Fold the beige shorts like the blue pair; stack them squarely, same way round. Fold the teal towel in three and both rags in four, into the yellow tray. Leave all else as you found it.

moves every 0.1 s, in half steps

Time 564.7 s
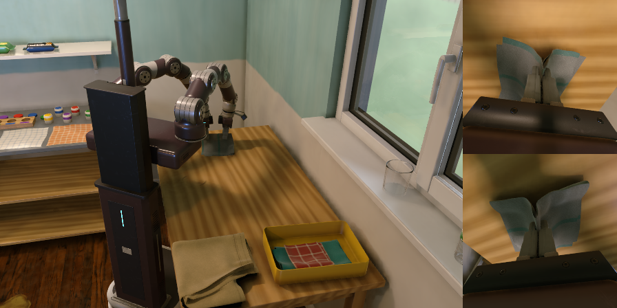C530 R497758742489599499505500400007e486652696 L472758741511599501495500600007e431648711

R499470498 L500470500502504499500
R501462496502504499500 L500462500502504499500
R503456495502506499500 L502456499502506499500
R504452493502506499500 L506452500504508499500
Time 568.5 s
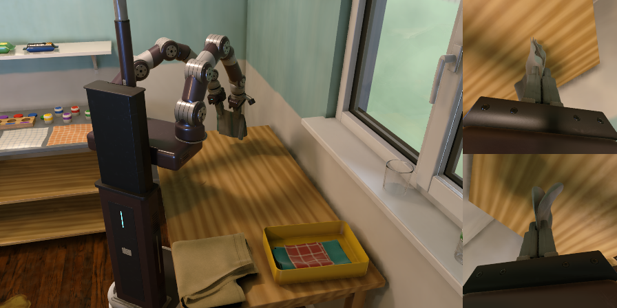C530 R515721726504596528451526417007e489614666 L494720738524596516549474583007e433625697

B482474457
B479468448
B476464442
B472461435
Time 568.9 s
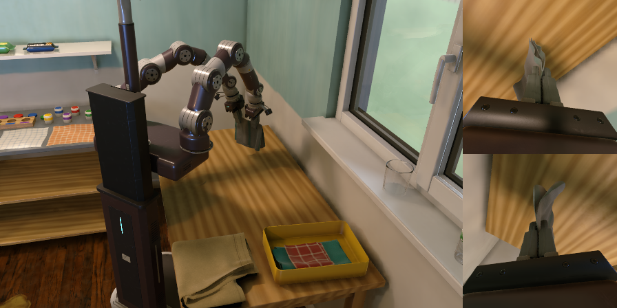C530 R537720695508596527439526425007e502614640 L519720710526596512561474575007e452625679

B470458429
B468455425
B466453421
L498498499 B465452420
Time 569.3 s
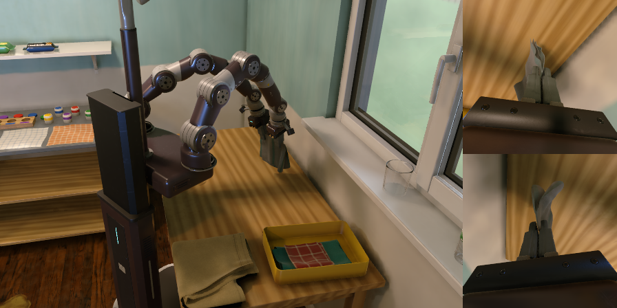C530 R560721644514596525424526441007e514614599 L546721663528596506577474559007e473625647

B466452420
B466453420
B466454422
B468456426
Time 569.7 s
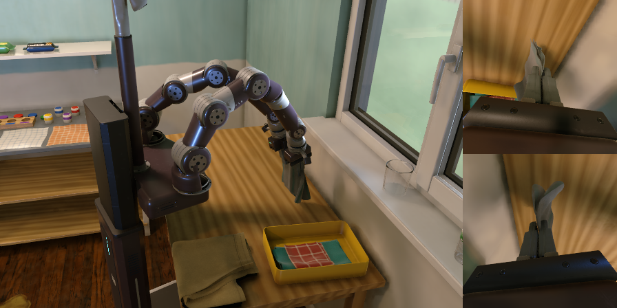C530 R572721585519596521412526461007e516614553 L562721607528596500588474539007e488625610

B471459432
B473462437
B476465443
B480470451
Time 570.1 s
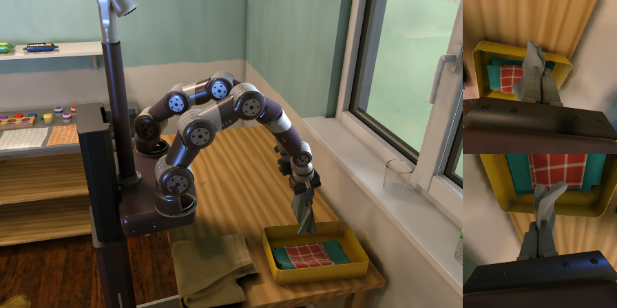C530 R570720537523596517406526478007e509614516 L565720561528596494594474521007e493625578

B484476460
B488482470
B492487479
B496494490
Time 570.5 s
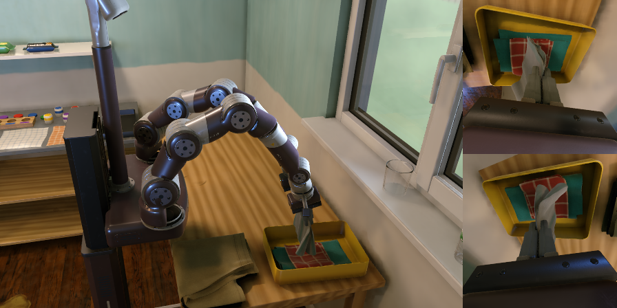C530 R566720513525596515404526488007e503614499 L563720537527596492596474512007e493625561

hold
hold
hold
hold
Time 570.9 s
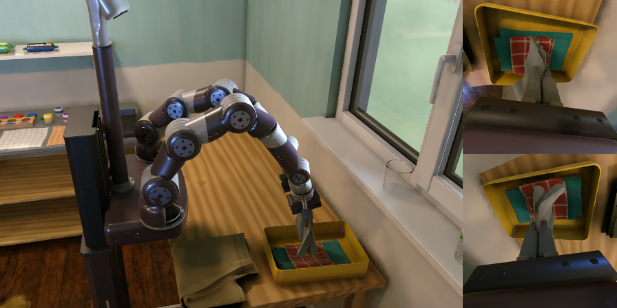C530 R566721513524596514404526488007e503614498 L563721537527596491596474512007e493625561

hold
hold
hold
hold
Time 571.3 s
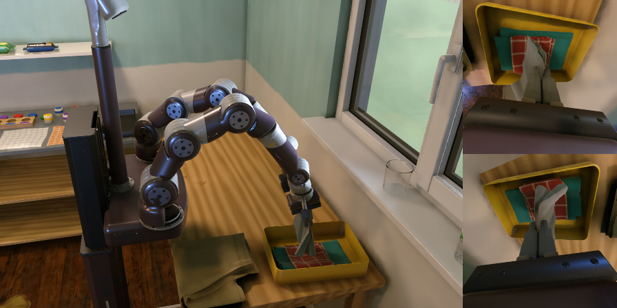C530 R566720513524596514404526488007e503614498 L563720537527596491596474512007e493625561

hold
B500500500
hold
hold
